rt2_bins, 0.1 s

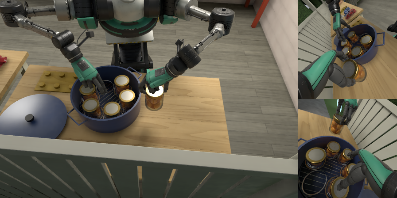R 473 -175 168, -6 8 -100, 82 57 0, 96, tips 15 -12 123, 24 105 124, 6 105 126, -9 40 66, -21 39 60. L 567 67 208, -1 1 -100, 12 99 0, 66, tips 15 -6 124, 24 -87 125, 6 -87 125, -10 -43 56, -22 -41 51. Base. Camera 1079 -38 854, -58 9 -81, 13 99 2

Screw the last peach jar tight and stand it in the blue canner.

0 125 134 130 145 139 127 0 128 128 128 128 128 128 128 128 128 128 128 128 128 128 128 117 120 134 129 127 160 121 128 127 127 128 128 127 128 128 128 128 128 128 128 128 128 128 128 128
